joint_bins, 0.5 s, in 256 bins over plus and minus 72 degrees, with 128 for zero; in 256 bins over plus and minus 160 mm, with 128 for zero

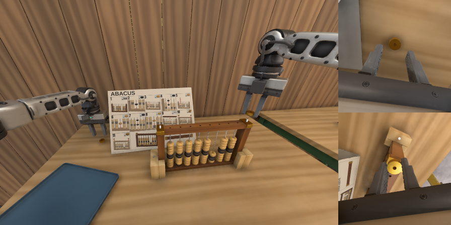R joints 115 17 -104 53 -67 100 -116, 556 -143 240, 0 0 -100, -49 -87 0, 25. L joints 97 67 -102 66 -85 87 21, 471 512 58, -1 -1 -100, -38 93 0, 43. Torso joints 316. Base. Head 17 27. Camera 128 27 419, 85 27 -45, 30 -95 0

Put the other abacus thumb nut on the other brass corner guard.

128 128 128 128 128 128 128 1 123 128 127 129 127 122 130 91 128 128 128 128 128 128
